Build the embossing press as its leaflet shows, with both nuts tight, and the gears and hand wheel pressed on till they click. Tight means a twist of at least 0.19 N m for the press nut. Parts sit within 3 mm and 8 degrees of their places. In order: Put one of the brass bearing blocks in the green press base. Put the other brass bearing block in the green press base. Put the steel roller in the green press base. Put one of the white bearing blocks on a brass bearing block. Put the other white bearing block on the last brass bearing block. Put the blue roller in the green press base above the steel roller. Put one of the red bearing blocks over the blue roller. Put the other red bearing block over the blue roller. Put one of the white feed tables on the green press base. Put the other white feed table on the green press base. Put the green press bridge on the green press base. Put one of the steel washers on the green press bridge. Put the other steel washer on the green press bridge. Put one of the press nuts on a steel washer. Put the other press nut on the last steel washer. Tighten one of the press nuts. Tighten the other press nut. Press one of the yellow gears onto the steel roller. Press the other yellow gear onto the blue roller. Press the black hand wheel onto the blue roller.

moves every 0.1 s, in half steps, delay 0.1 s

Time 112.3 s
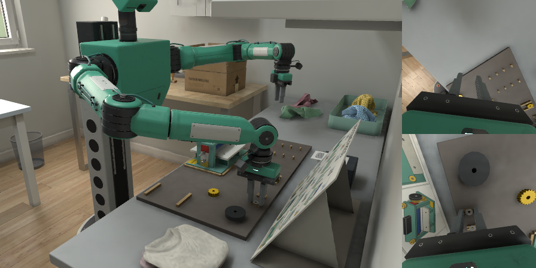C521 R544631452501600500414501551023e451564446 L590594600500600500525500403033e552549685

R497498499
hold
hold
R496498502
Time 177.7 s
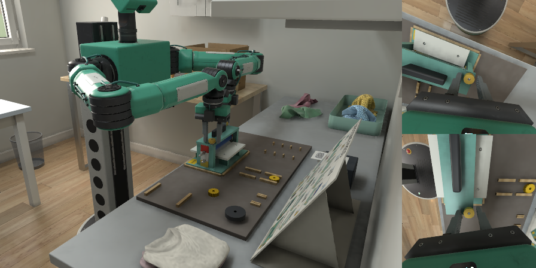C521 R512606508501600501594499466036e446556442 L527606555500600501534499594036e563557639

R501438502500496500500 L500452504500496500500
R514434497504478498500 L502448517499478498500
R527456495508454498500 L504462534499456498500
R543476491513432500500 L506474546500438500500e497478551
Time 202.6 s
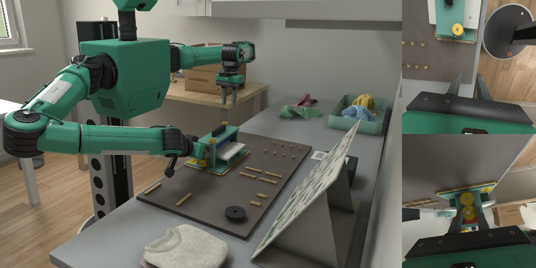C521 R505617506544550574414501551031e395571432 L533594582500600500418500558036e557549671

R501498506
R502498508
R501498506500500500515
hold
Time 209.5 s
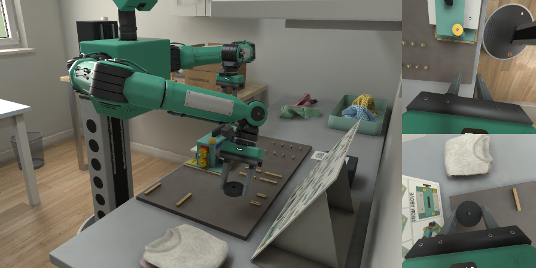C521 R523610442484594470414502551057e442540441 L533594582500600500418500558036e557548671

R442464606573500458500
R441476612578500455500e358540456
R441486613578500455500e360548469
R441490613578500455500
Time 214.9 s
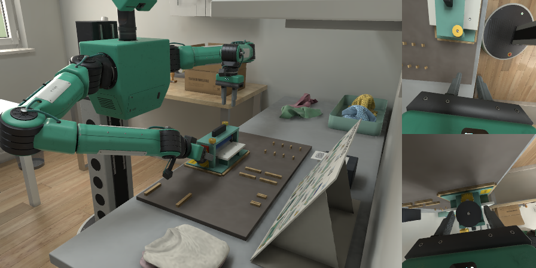C521 R504617504545551574414501551071e394569432 L532594582500600500418500558036e557549671

hold
hold
R485482479
R471462457
R465438455493500504500
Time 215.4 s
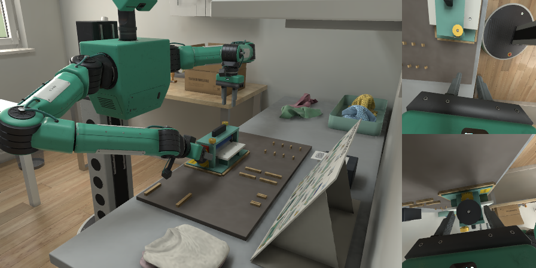C521 R502615501545551574414501551071e393568432 L533594582500600500418500558036e557549671

R466424466482498509500e470446498
R456416458466498522500
R444420448455498530500
R446434451457498526500
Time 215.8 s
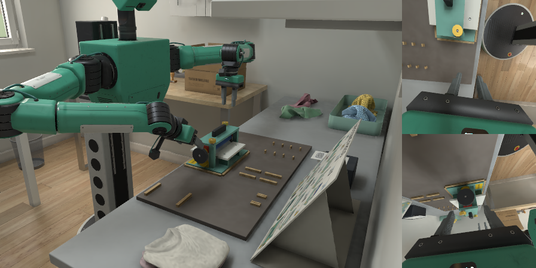C521 R494600492538566565414501551071e384558432 L532594582500600500418500558036e557548671

R459456465469498518500
R478480480483500511500
hold
hold
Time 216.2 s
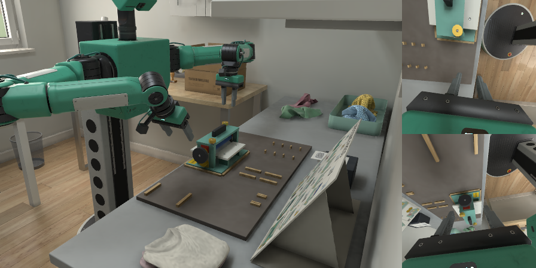C521 R487592486530581550414500550071e381551432 L532594582500600500418500558036e557548671

R499498503
hold
hold
hold
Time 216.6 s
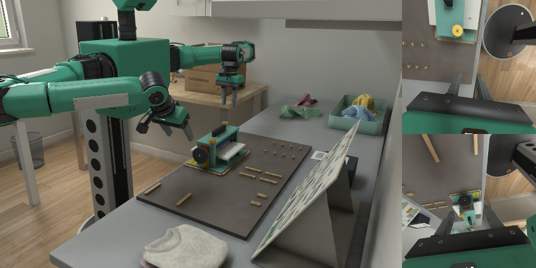C521 R487592486530581551414500550071e381551432 L532594582500600500418500558036e557548671

hold
hold
hold
hold
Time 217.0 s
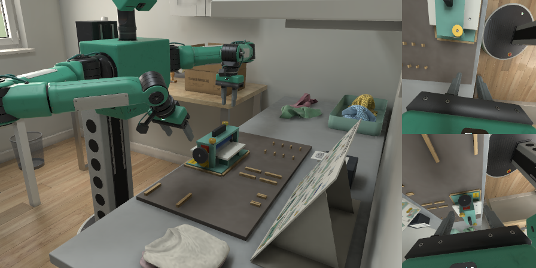C521 R487592486530581551413500550071e381551432 L532594582500600500418500558036e557548671

done
